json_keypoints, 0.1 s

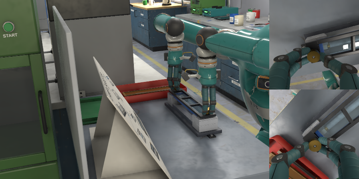R 336 -276 908, 0 1 -100, 85 53 1, 18, tips 0 -18 145, 12 17 146, -12 17 146. L 426 -19 906, 0 0 -100, -60 -80 0, 17, tips 0 18 145, 12 -16 146, -12 -16 146. Base. Camera 1183 711 1334, -52 -79 -32, -83 56 -6
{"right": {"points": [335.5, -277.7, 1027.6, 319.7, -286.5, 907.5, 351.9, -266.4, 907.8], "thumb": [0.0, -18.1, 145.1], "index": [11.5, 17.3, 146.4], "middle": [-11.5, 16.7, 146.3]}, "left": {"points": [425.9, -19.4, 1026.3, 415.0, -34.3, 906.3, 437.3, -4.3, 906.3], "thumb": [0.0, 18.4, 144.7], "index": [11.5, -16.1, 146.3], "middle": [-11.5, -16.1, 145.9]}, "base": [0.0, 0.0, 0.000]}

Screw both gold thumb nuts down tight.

{"right": {"points": [335.5, -277.4, 1027.7, 326.3, -282.1, 907.6, 345.4, -270.1, 907.7], "thumb": [0.0, -6.3, 140.8], "index": [11.5, 10.1, 144.1], "middle": [-11.5, 8.3, 143.4]}, "left": {"points": [426.7, -18.8, 1026.3, 418.8, -26.3, 906.3, 435.3, -11.2, 906.3], "thumb": [0.0, -0.6, 136.7], "index": [11.5, -2.1, 141.3], "middle": [-11.5, -4.1, 141.9]}, "base": [-0.2, -0.1, 0.000]}
